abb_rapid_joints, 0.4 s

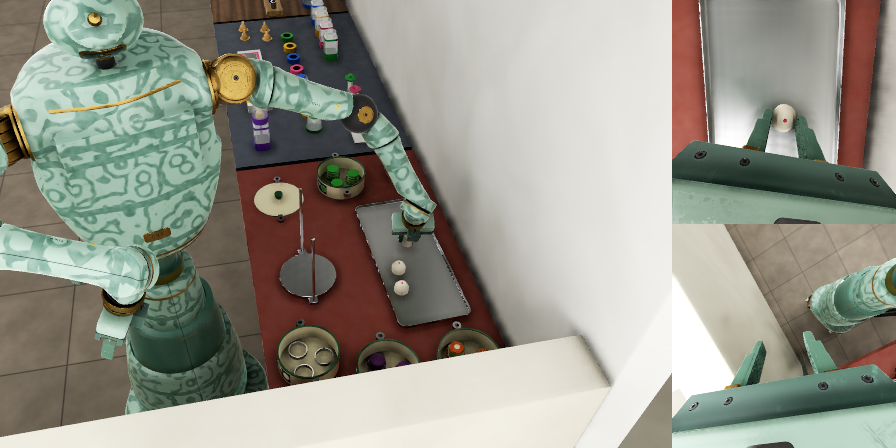R joints 108 20 -115 92 -108 111 -30, 430 -147 1159, -17 -29 -94, -86 52 0, 53. L joints 37 68 -95 51 -100 56 -53, 184 662 820, -32 15 -94, 42 91 0, 32. Torso joints 486. Base. Camera 1200 -96 2134, -62 32 -71, 45 89 2
T_ROB_R: MoveAbsJ [108.3,20.2,-114.7,91.6,-108.5,111.1,-29.7], vmax, fine, tool0;
T_ROB_R: g_MoveTo 53.4;
T_ROB_L: MoveAbsJ [36.6,67.7,-95.2,50.9,-99.6,56.4,-53.3], vmax, fine, tool0;
T_ROB_L: g_MoveTo 32.5;
Set_torso [485.6];
Set_base [0.0,0.0,0.0];

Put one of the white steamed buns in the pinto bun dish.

T_ROB_R: MoveAbsJ [108.2,20.2,-114.7,91.5,-108.4,111.1,-29.8], vmax, fine, tool0;
T_ROB_L: MoveAbsJ [45.2,76.4,-96.4,73.6,-114.0,65.5,-37.1], vmax, fine, tool0;
T_ROB_L: g_MoveTo 31.4;
